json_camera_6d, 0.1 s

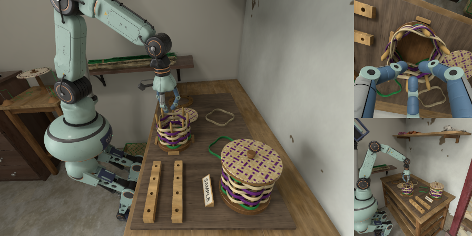R -40 -44 741, 9 82 56, 26 -57 78, 22, tips 0 -19 146, 16 10 146, -17 10 147. Base. Camera 591, -9 -82 -56
{"arm": {"position": [-0.040, -0.044, 0.741], "rotation": [-0.962, -0.073, 0.262, 0.256, -0.566, 0.784], "gripper": 0.022, "thumb": [0.000, -0.019, 0.146], "index": [0.016, 0.010, 0.146], "middle": [-0.017, 0.010, 0.147]}, "base": [0.000, 0.000, 0.000]}

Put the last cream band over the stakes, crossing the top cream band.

{"arm": {"position": [0.008, -0.059, 0.757], "rotation": [-0.986, 0.003, 0.169, 0.136, -0.578, 0.805], "gripper": 0.022, "thumb": [0.000, -0.019, 0.146], "index": [0.016, 0.010, 0.146], "middle": [-0.017, 0.010, 0.147]}, "base": [0.000, 0.000, 0.000]}
